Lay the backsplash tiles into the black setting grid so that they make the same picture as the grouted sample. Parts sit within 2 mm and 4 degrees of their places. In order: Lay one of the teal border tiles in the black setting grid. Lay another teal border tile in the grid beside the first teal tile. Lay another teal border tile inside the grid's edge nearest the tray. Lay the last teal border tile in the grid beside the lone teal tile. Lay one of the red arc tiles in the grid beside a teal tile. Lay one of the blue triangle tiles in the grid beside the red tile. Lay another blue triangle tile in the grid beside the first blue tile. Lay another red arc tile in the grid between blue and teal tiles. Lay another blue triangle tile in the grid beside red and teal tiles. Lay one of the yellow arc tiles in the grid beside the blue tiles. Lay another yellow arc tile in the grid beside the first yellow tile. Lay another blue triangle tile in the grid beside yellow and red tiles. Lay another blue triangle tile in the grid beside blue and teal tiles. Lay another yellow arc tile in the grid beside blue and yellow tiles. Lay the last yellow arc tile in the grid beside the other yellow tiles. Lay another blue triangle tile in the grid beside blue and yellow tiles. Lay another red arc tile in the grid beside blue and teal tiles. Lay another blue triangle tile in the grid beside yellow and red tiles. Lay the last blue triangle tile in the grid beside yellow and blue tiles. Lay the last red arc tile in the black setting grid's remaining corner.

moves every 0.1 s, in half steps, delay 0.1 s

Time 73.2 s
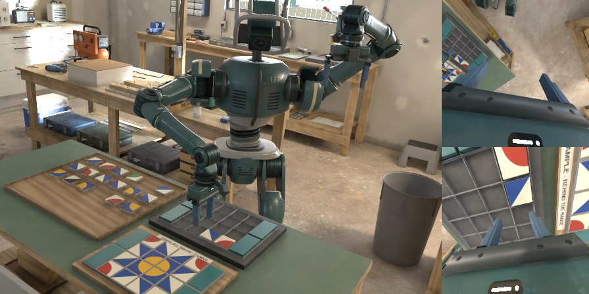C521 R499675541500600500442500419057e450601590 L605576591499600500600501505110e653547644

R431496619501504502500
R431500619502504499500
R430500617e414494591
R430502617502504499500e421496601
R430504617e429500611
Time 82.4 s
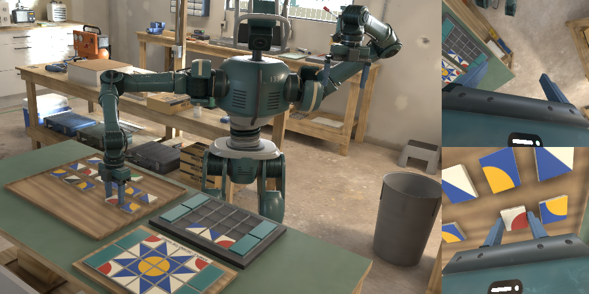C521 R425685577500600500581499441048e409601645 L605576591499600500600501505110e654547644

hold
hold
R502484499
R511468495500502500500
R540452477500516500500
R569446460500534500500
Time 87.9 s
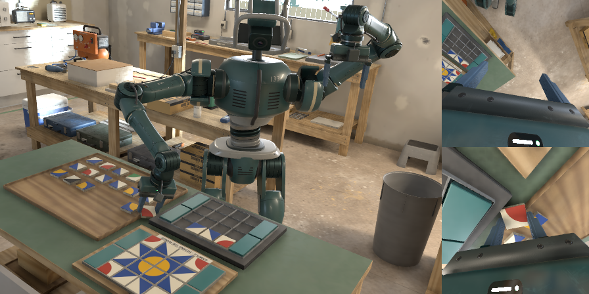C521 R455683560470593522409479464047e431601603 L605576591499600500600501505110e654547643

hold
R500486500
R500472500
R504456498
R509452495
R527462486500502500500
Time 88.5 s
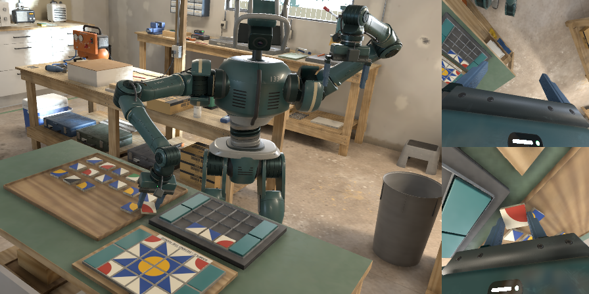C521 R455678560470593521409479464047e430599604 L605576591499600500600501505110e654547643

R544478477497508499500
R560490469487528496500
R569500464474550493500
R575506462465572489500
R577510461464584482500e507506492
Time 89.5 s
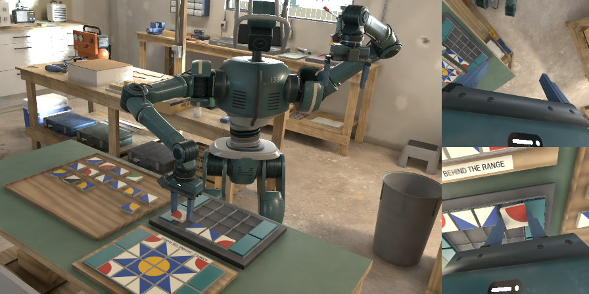C521 R485677545498600502415498553047e437600598 L605576591500600500600500505110e653547643

R504504498
R500498500500500500500
R498498501
R500500500
R498508501497500499500
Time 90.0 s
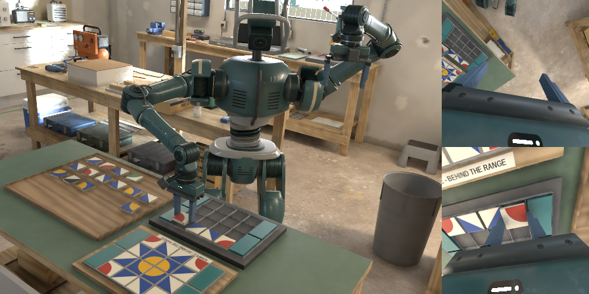C521 R486678545500600500418500557047e438601598 L605576591499600500600501505110e654547643

R498514501
R496514502
R498508501
R500504500
hold
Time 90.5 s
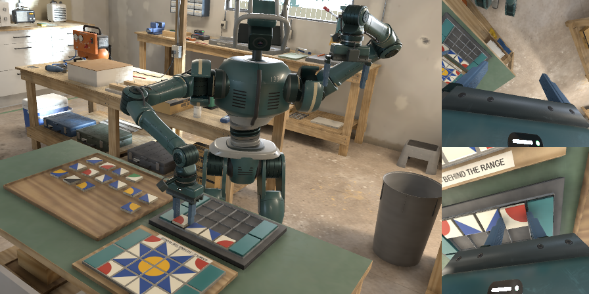C521 R486681545501600499418501557047e437602598 L605576591499600500600501505110e654547643

hold
hold
R500500500500500500510
hold
hold
hold
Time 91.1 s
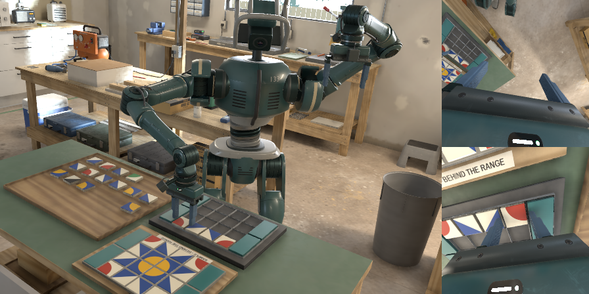C521 R486681545501600499418501557057e437602598 L605576591499600500600501505110e654547643

R499496503
R495488507
R480480522
R460472545
R441474569500498500500
R426484583500496500500
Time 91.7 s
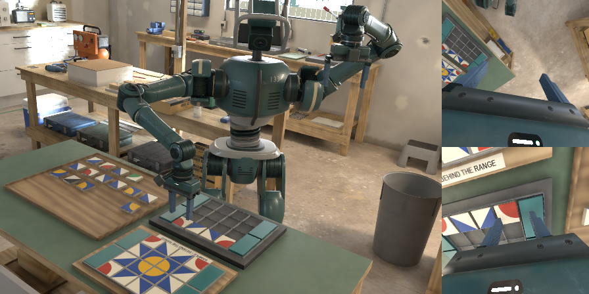C521 R482677549501600498418501557057e432600603 L605577591499600500600501505110e654547643

R419494591503494501500
R418502594503494501500
R420508590503494501500
R427516585
R440520571503496501500
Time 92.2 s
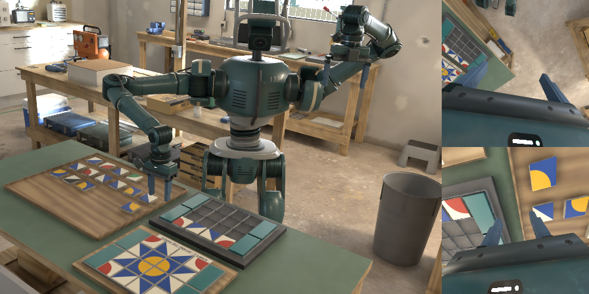C521 R461676572500600499416501554057e414599628 L605576591499600500600501505110e654547643

R460518545
R480512522
hold
R498502501
hold
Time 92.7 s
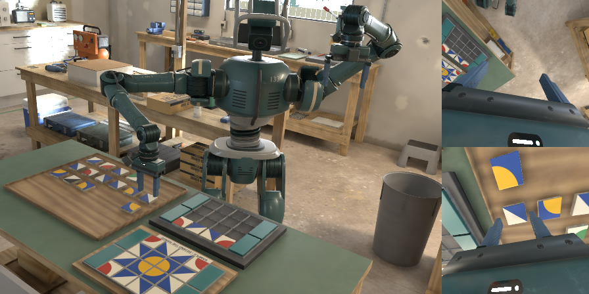C521 R452679583500600500415500552057e409600641 L605576591499600500600501505110e654547643

hold
R500516500
R500530500
R500528500
R500518500
R500508500
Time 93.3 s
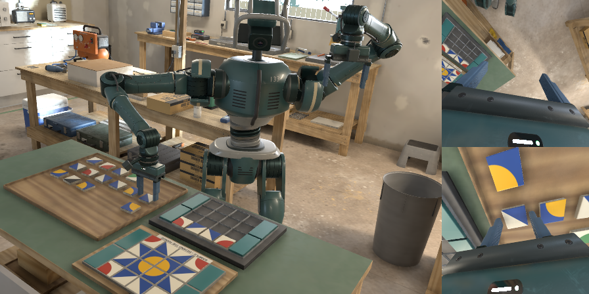C521 R452684583500600500415500552057e410601639 L605576591499600500600501505110e654547643

hold
hold
R500500500502500499473
hold
hold
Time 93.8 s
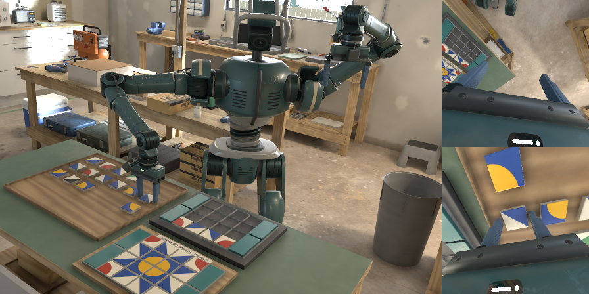C521 R452685583500600501415500552053e410601639 L605576591499600500600501505110e654547643

hold
hold
hold
R504484498
R510468493
R533452476
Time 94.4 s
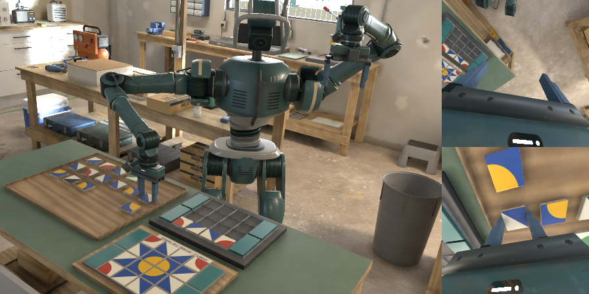C521 R452684583500600501415500552047e410601639 L605576591499600500600501505110e654547643

R559446458e516486444
R583458442500502500500e533484411
R595476431e548488392
R602492427500502500500e562494389
R604496426e570498396
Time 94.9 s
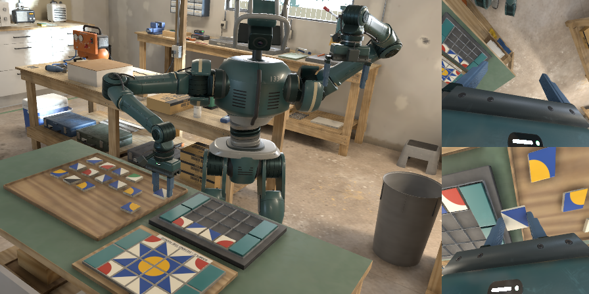C521 R468673572500600501415500553047e417598622 L605577591500600500600500505110e654547643

R605498428499504498500e579502403
R603500429e583502412
R602500427
R602502427498502501500
R605504428498504501500
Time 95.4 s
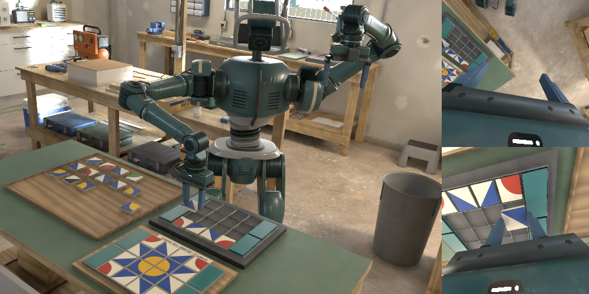C521 R495673553501600501416500555047e438598598 L605576591500600500600500505110e653547643

R602506427
R596514433499502498500
R585520438499502498500
R560520456
R535516473
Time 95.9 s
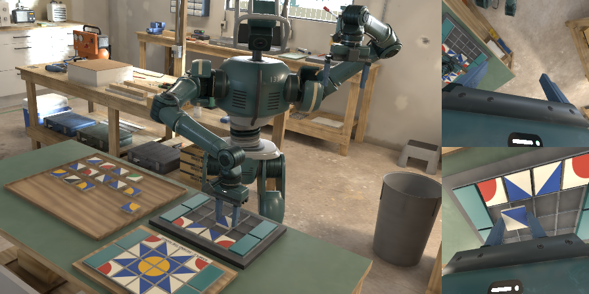C521 R521676535501600501418500557047e467603584 L605576591500600500600500505110e653547643

R512510489
R503504496
hold
hold
R497508499
R497516499
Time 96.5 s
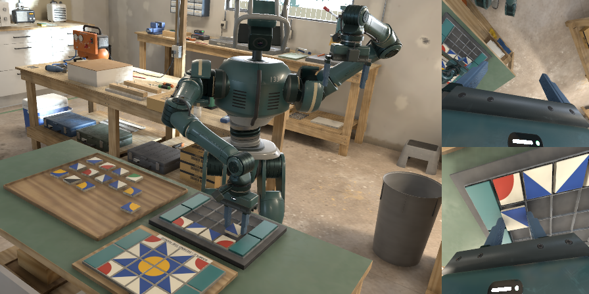C521 R526678532501600501418500557047e474606583 L605576591499600500600501505110e653547643

R498516501
R500510500
R500504500498502501500
hold
R500498500500500500500
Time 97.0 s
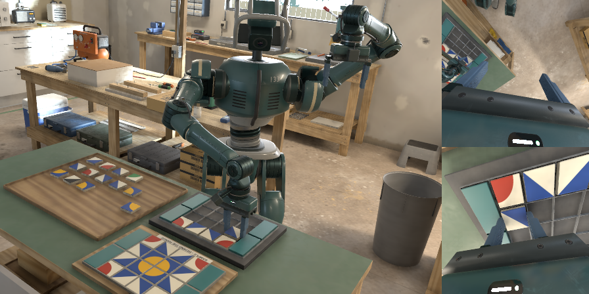C521 R526681532501600501418500557047e474607583 L605576591499600500600501505110e653547643

hold
hold
R500500500500500500510
hold
hold
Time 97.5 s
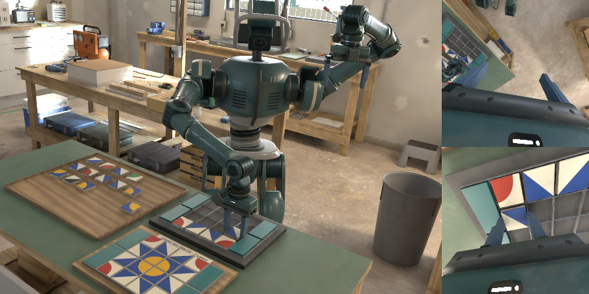C521 R526681532501600501418500558047e474607583 L605576591499600500600501505110e653547643

hold
hold
R495492503
R484484508
R456474523
R424474541
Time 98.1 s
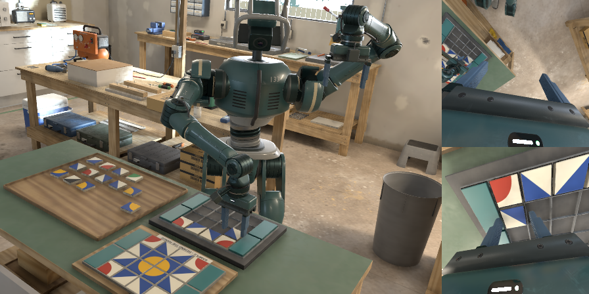C521 R524679532501600500418500557057e472606583 L605576591499600500600501505110e653547643

R396478556500498500500
R384488564
R379494567
R377498568e390482570
R377500568
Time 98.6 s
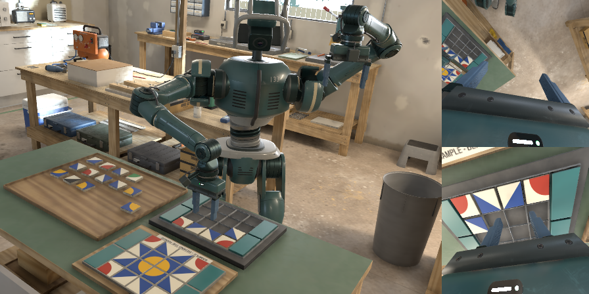C521 R499675546501600500418501557057e443601594 L605576591499600500600501505110e654547643

R376500568501498502500
R377500568
R377500568
R376500568502498499500
R377500568
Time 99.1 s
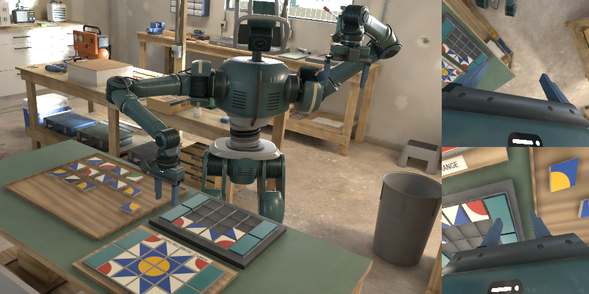C521 R467674563500600500417500556057e419599618 L605576591499600500600501505110e653547643

R377500568
R379500567501498502500
R379500567
R377500568
R377500568
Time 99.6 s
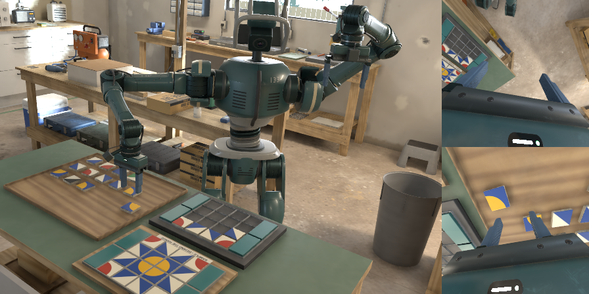C521 R435674581501600500416501554057e408600648 L605576591499600500600501505110e653547643

R377500568500498500500
R376500568e504504579 Le502500499
R378500565501498502500e508506568
R381500566e509508552
R379500567501498502500
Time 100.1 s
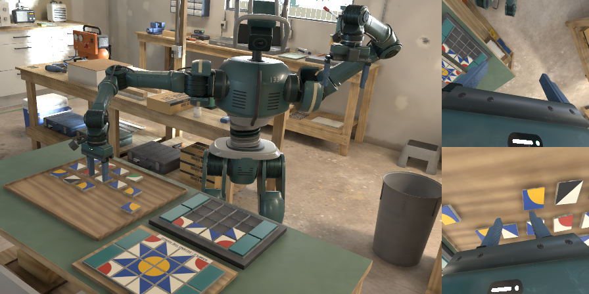C521 R403674598501600500416501554057e408601671 L605576591499600500600501505110e654547643

R377504568
R380506564
R384514564500498500500e501506502
R397520557e500510491
R424522541
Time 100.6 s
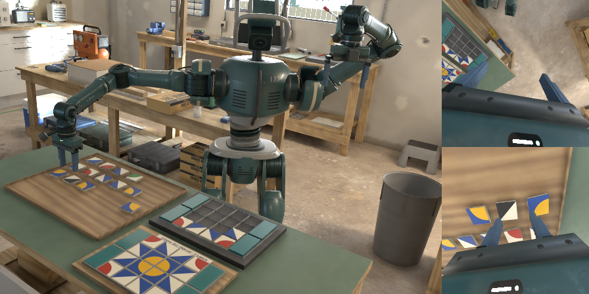C521 R372676615501600500415501553057e409601677 L605577591499600500600501505110e654547643

R456516523
R481510507
hold
hold
R500500500501500502500
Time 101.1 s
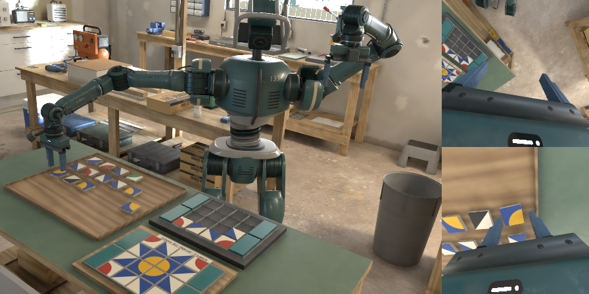C521 R361680621501600500415501552057e409602674 L605577591499600500600501505110e654547643

hold
hold
R507506496
R512512496
R512518496498500501500
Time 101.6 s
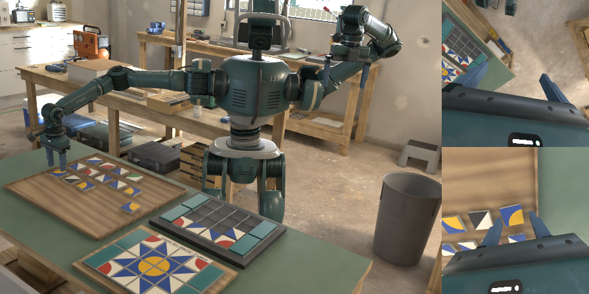C521 R361680621500600500415500552057e409602674 L605576591499600500600501505110e654547643

R506520499
R502518499
R500514500
R500508500
hold
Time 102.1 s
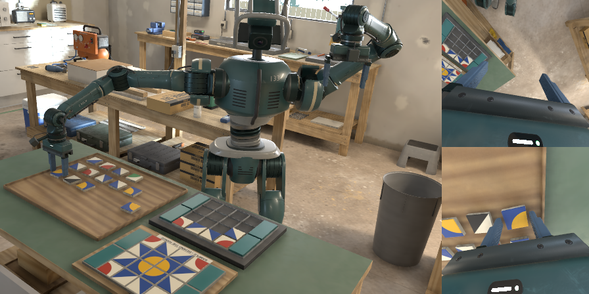C521 R362684620500600500415500552057e408602674 L605576591499600500600501505110e654547643

hold
R500500500500500500473
hold
hold
hold
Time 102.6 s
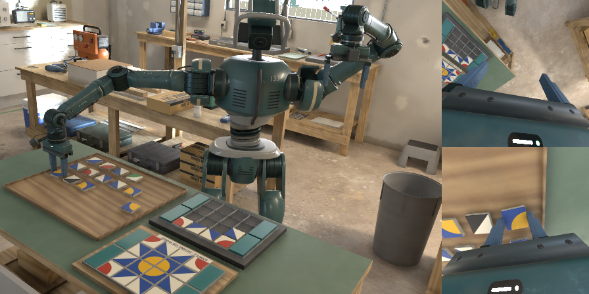C521 R362685620500600500415500552047e408602673 L605576591499600500600501505110e654547643

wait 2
R504484498
R512468494
R538454478
R570450462500502500500e504496525
R598458445e504500516
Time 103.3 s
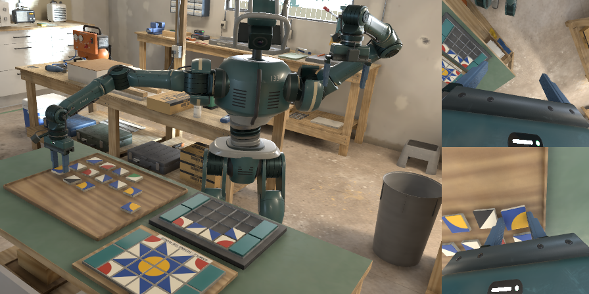C521 R366679618500600499415500552047e409601676 L605576591500600500600500505110e654547643

R615474439e499504498
R623488432
R625500433501502497500
R624500432
R623500432
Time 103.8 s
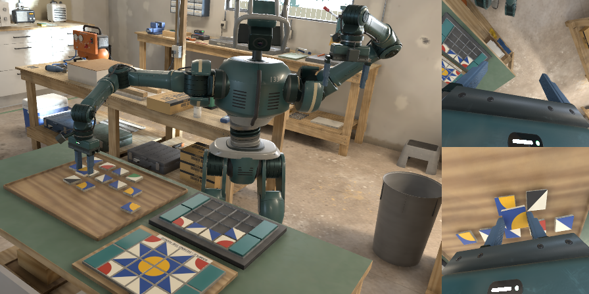C521 R395673603500600500415500553047e409601675 L605576591500600500600500505110e654547643

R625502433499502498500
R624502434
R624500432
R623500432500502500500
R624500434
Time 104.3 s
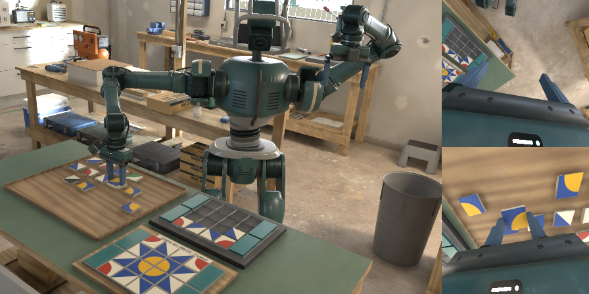C521 R427673586500600500416500554047e407599656 L605576591500600500600500505110e654547643

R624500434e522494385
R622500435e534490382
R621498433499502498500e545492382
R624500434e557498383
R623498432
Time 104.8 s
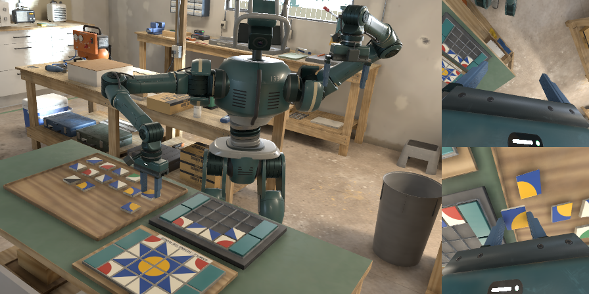C521 R459673569500600500417500555047e415598626 L605577591500600500600500505110e654547643

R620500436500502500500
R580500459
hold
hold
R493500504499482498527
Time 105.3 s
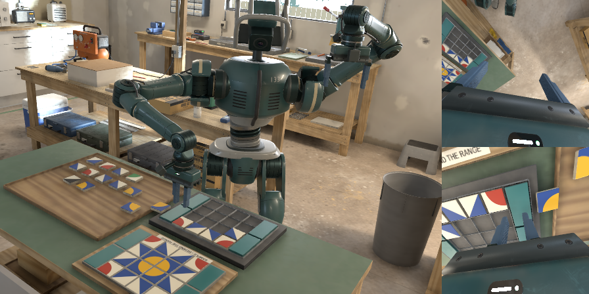C521 R482673557500600501418499557030e429599606 L605577591499600500600501505110e654547643

R488500506499460498500
R477500512499434498500
R469500518496416497500
R465500520496408497500
R464500521496404497500
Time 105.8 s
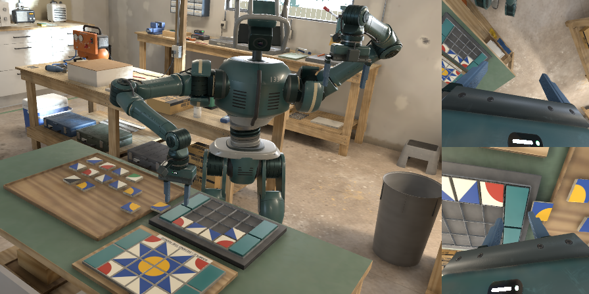C521 R478673559501600499402501517057e425599610 L605576591499600500600501505110e654547643

R463500519495402498500e472494537
R463502519495402498500
R465504520495408498500
R467506519496416500500
R475506513496440500500
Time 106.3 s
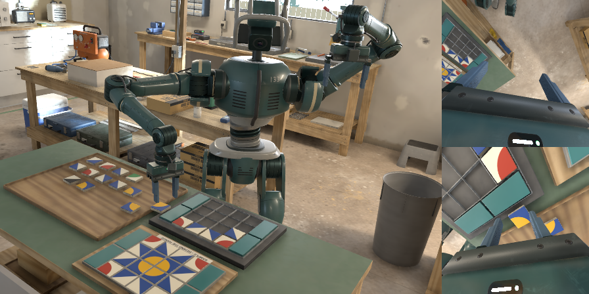C521 R469673564504600497422502437057e418599620 L605576591499600500600501505110e654547643

R488504506498468501500
R495502503500488500500
R498500501500496500500
hold
hold
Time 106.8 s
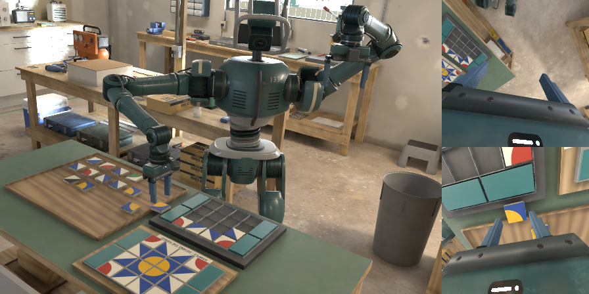C521 R465674566505600497444500417057e416599624 L605576591499600500600501505110e654547643

R502510499
R502520499
R502530499
R502534499
R500528500
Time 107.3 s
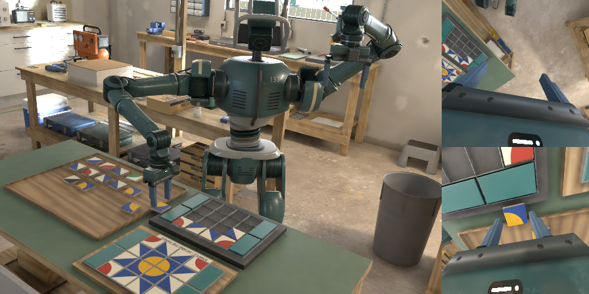C521 R465679566505600497444500417057e416600623 L605576591499600500600501505110e654547643

R498518501
hold
R500502500
R500500500500500500487
hold
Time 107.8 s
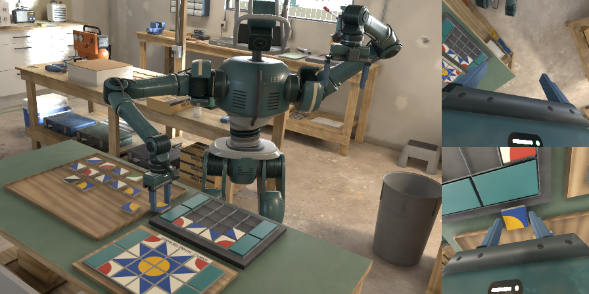C521 R465682566505600497444500417057e417602622 L605576591499600500600501505110e654547643

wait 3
R500500500500500500495
hold
hold
R504488498
R511476495
R533462481e515482472
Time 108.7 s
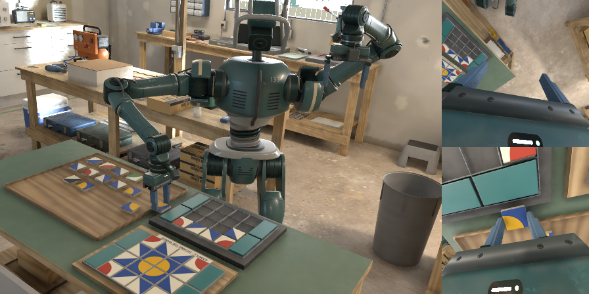C521 R465681566505600497444500417047e417602622 L605576591499600500600501505110e654547643

R556458469
R579466457501500502500
R592480451504500503500
R599492447502502504500
R599498447502502504500
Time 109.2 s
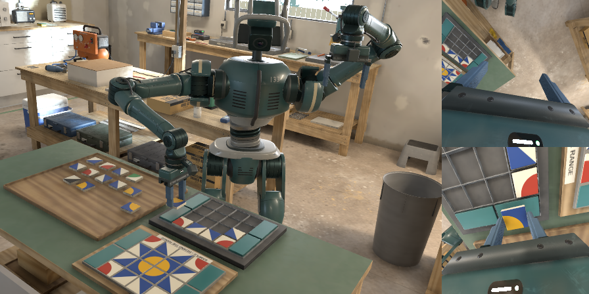C521 R481673558504600498444501417047e426599609 L605576591500600500600500505110e653547643

R599502447
R597506448501500502500
R593516450500500504500
R583520455
R558520468
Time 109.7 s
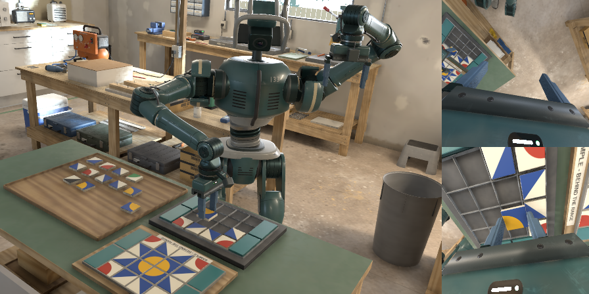C521 R506674544501600500443500418047e449601591 L605576591500600500600500505110e653547643

R533516481500500500500
R513510491
hold
R500500500
hold
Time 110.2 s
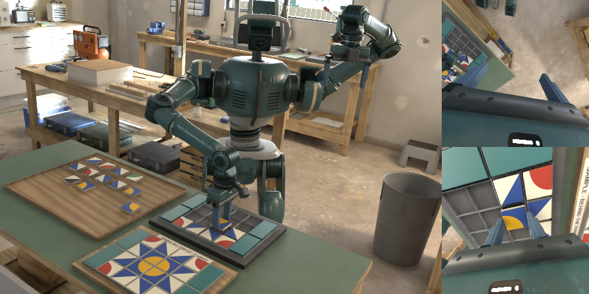C521 R515678540500600500443500418047e460604586 L605576591500600500600500505110e653547643

R498500501
R498508501500502500500
R499516498
R499516498
R500510500
R500504500499500498500
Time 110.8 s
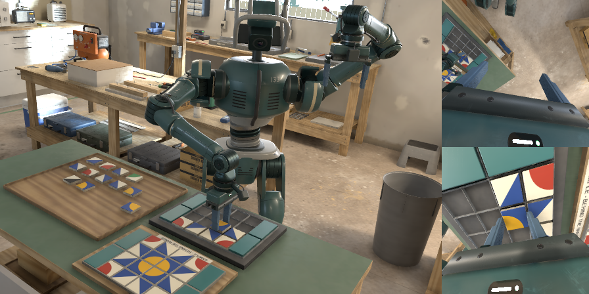C521 R515680539500600500442500418047e460605586 L605576591499600500600501505110e654547643

hold
hold
hold
R500500500500500500510
hold
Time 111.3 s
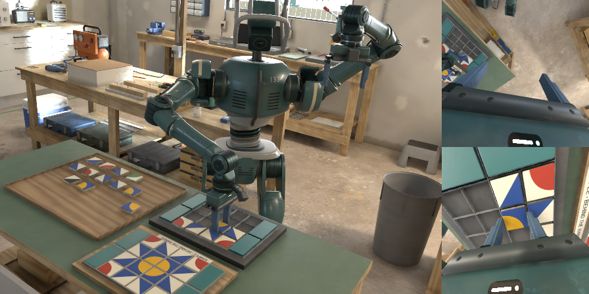C521 R515681539501600500442500418047e459605587 L605576591499600500600501505110e654547643

hold
hold
R496496502
R493488504
R471478510500510500500e474478507
